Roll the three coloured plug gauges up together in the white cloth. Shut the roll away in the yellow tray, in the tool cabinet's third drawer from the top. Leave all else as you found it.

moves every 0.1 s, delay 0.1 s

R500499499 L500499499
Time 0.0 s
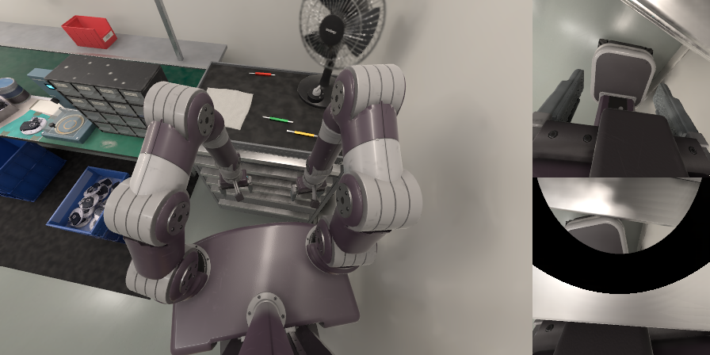C562 R539680324500600499599500515094e539553314 L470683330500600500599500515094e465559310

R491494496500505500500
R478485493500513500500e485487480
R475473492501517500500e486478468
R480462492500516500500e493472460
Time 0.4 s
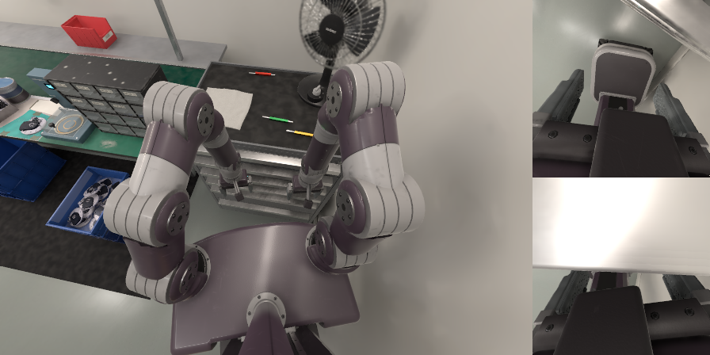C562 R533676322500600499600500504094e536550311 L470682329500600499599500515094e465558310

R488452495500515500500e502467457 Le500499501
R495447498500513501500e509468451 Le500501499
R499444499499512501500e513473448 Le500501498
R500444498499512500500
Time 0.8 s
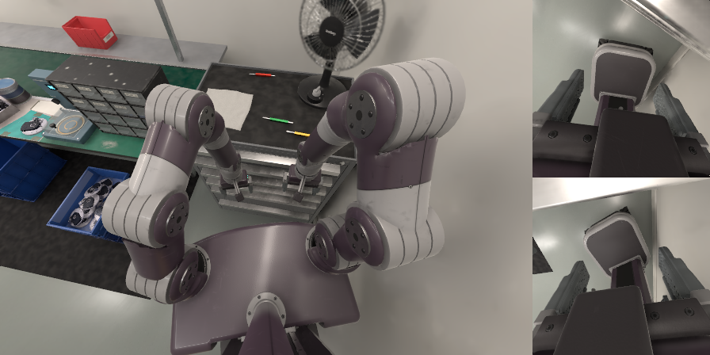C562 R529654321500600500598500481094e538536286 L470684330500600499599500515094e465560310

R502445500499513500500
R507447503499513500500
R518458510499515500500
R529473517499518500500
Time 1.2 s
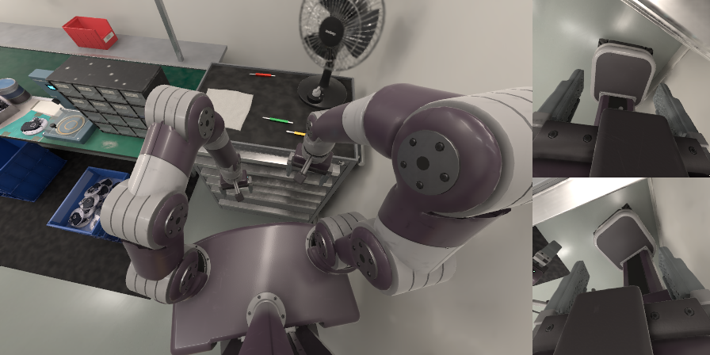C562 R533633323500600500593500462094e542532270 L470683330500600499599500515094e465560310

R538486523500520500500
R544493526500520499500
R547495527500520498500
R548495527500520498500
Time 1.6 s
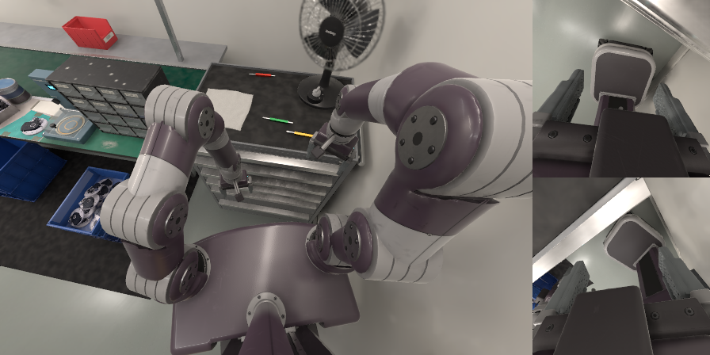C562 R548629332499600500580501440094e543532274 L470683330500600499599500515094e465560310

R536496519500515499500
R517498508
R504499501
hold
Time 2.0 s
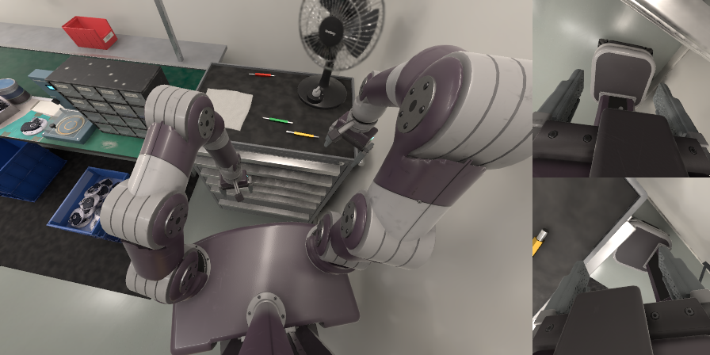C562 R559628339499600499569500428094e545532283 L470684330500600499599500515094e465560309

hold
hold
hold
R499498499
R499498498
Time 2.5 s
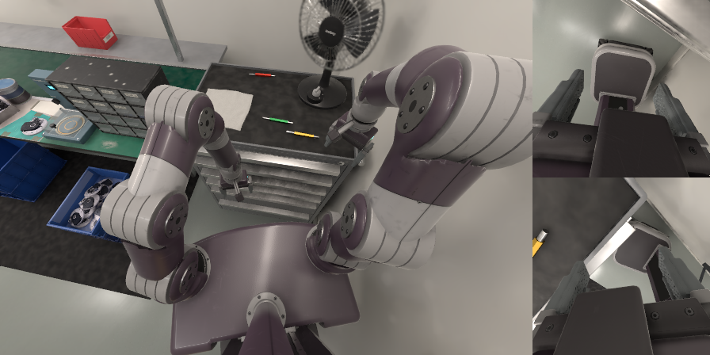C562 R559628339500600500569500428094e546532283 L470683330500600499599500515094e465560310

hold
hold
hold
R500496499 L499497499
R500489499e500491500 L499490499e500491500
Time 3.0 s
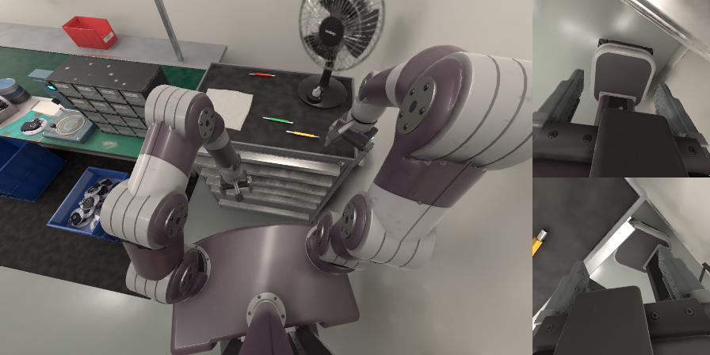C562 R559628339500600500569500428094e545532282 L470683330500600499599500515094e465560309

R499481499e500482500 L500481499e500482500
R499475499e500477499 L500475500e500476499
R499474499e499478498 L500474499e499476498
R500475499e500479499 L499476499e499477498
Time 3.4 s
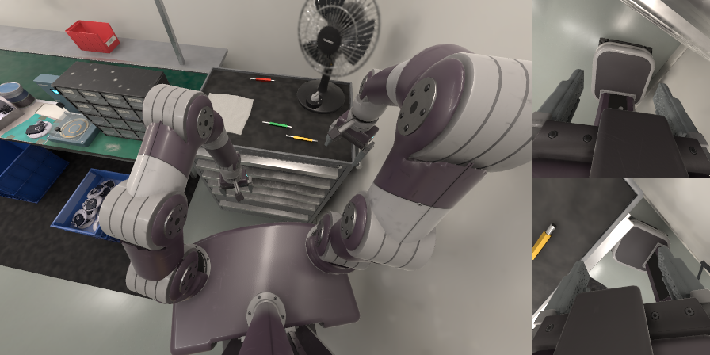C562 R559626339500600500569500428094e545532282 L470682330500600499599500515094e465559309

R500479499e500479500 L499479499e500480500
R499486499e501480503 L500485499e501485504
R499494499e501488503 Le501492504
hold
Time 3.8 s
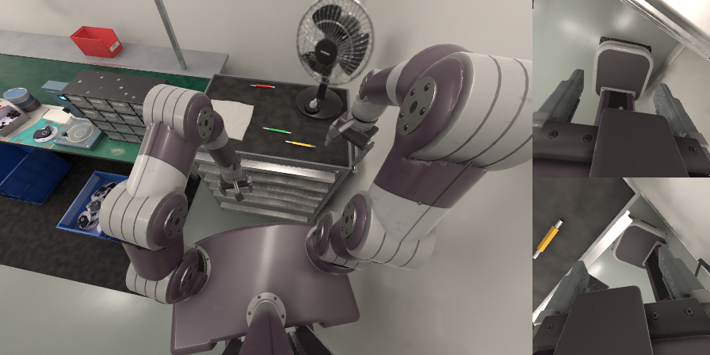C562 R559628339500600500569500428094e545533283 L470683330500600499599500515094e465560309

L499500499
hold
hold
B501501501
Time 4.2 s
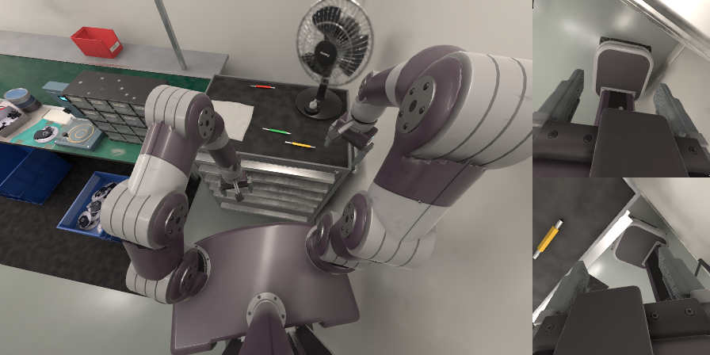C562 R559628339500600500569500428094e546532283 L470684330500600499599500515094e465560310

B504507506
B508517514
B513529523
R494498500 B518539531
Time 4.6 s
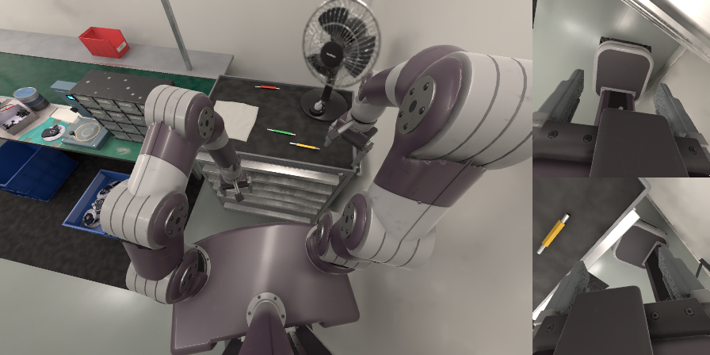C562 R558628339499600500569500428094e545532282 L469683330499600500599501515094e464560310

R495498500500500499500 B522548538
B524554543
B526559547
B527561549
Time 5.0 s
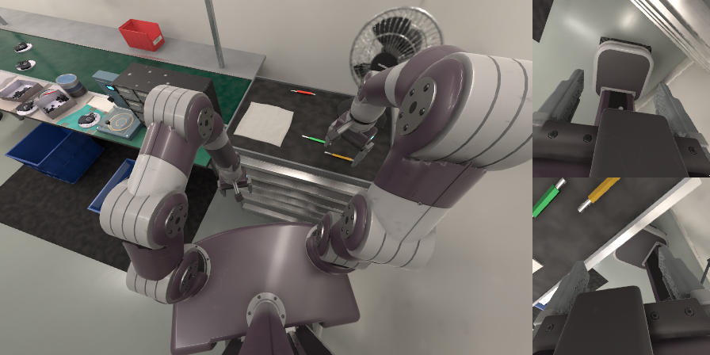C562 R559628339500600500569500428094e545532282 L470684330500600499599500515094e464560309

B527561548
B526558546
B524553543
B521547538
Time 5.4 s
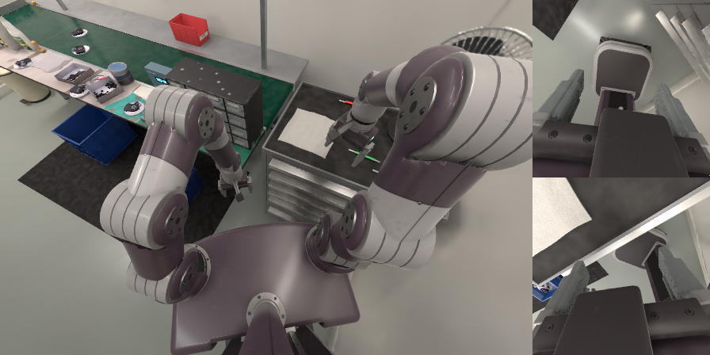C562 R560628338500600500569500428094e546532282 L471684329500600499599500515094e466560309

B518538531
B513528523
B508517514
hold
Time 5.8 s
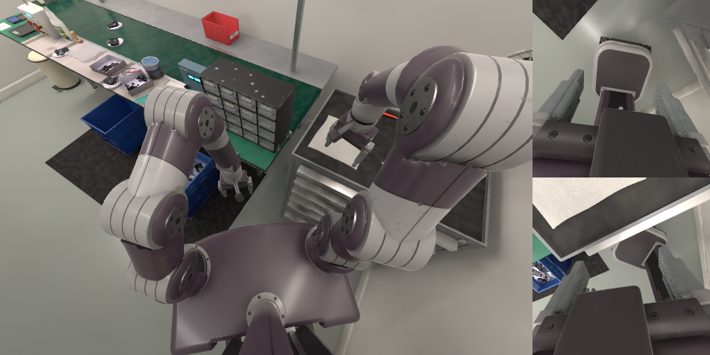C562 R560628338500600500569499428094e548532281 L471684329500600499599500515094e468560309

hold
hold
hold
hold
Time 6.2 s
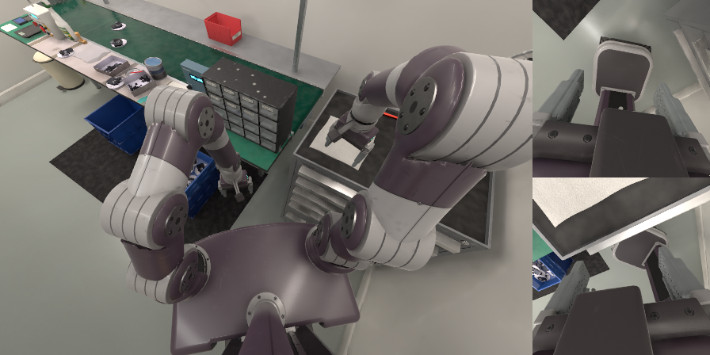C562 R559628339500600500569500428094e545532283 L470683330500600499599501515094e464560310

hold
hold
hold
R513503498500508500461
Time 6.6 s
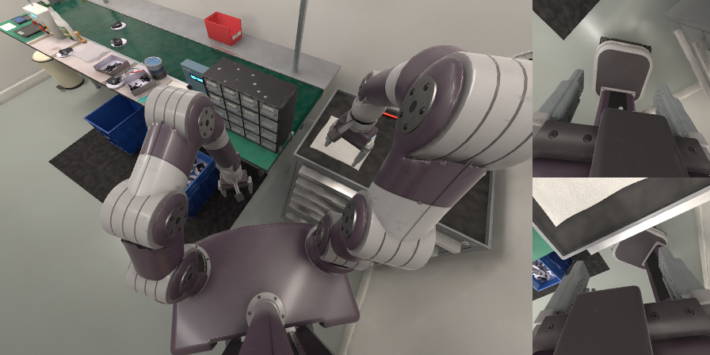C562 R559628339500600500569500428094e546532283 L470684330500600499599500515094e465560310

R524506498500515500500
R530507499500518500500
R530508499500519500500
R530508498500519499500
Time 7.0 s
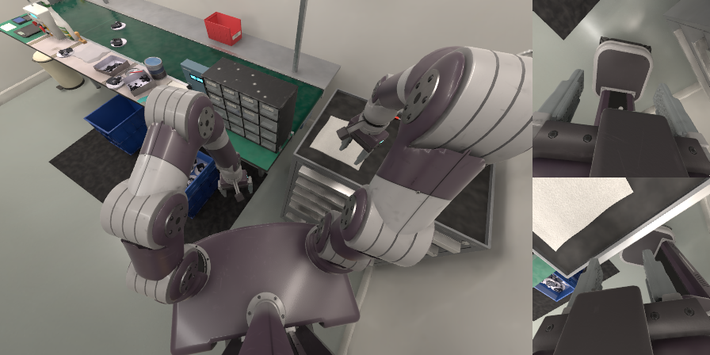C562 R569631339499600500553500415055e548533285 L470684330500600499599500515094e465560310

R530508498500519499500
R530507497500519499500
R530507498500519499500
R530507498500519499500
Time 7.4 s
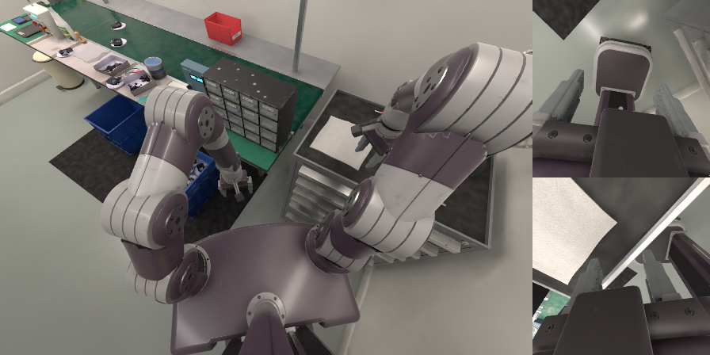C562 R583635339499600499524500403055e555536291 L470683330500600499599500515094e465560310

R530507498500519499500
R530507498501519499500
R530508498501519499500
R530508498500519499500
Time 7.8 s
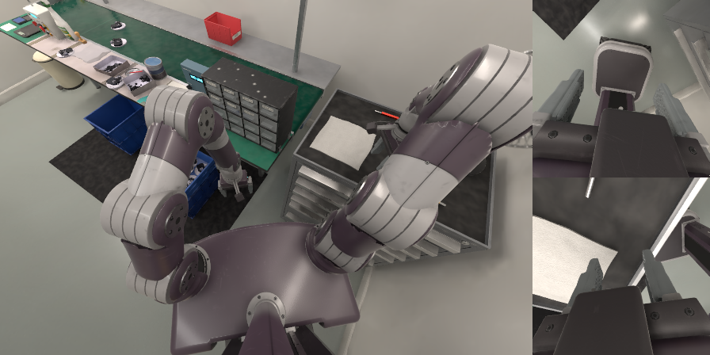C562 R596638338499600500496500400055e562538295 L470684330500600499599500515094e465560310

R530507498500518499500
R530507498500518499500
R530507498500519499500
R530507498500519499500
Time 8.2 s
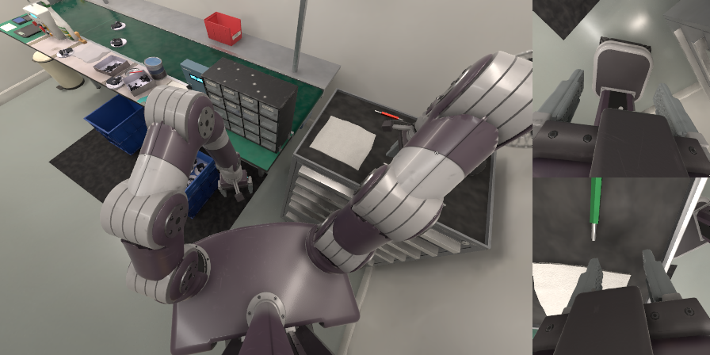C562 R608642338499600500470499405055e570543298 L470683330500600499599500515094e465560310

R530507498500519499500
R530507498500519499500
R527507498500518499500
R517504499500511499500
